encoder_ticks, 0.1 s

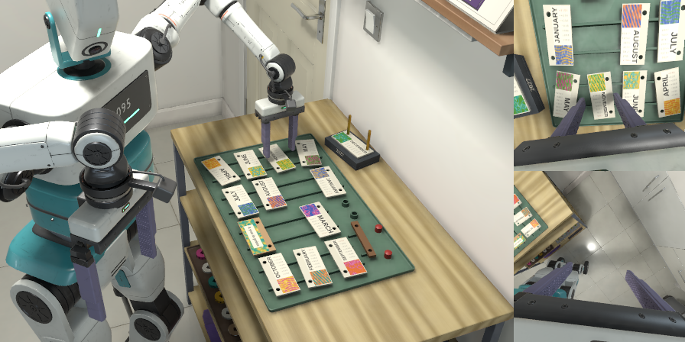R joints -12 127 32 104 -51 95 -150, 371 -347 405, 0 0 -100, 0 -100 0, 128. L joints 39 103 -74 111 -93 54 151, 268 523 45, 1 0 -100, -64 -77 -1, 68. Torso joints 391. Base. Camera 837 -897 1149, -32 72 -61, 91 41 0
1916,3495,2408,3227,1472,3133,340,128,2493,3218,1205,3312,988,2664,3768,68,391,0,0,2048

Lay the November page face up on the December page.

1916,3494,2408,3227,1471,3132,340,128,2489,3221,1201,3320,986,2660,3767,68,391,0,0,2048
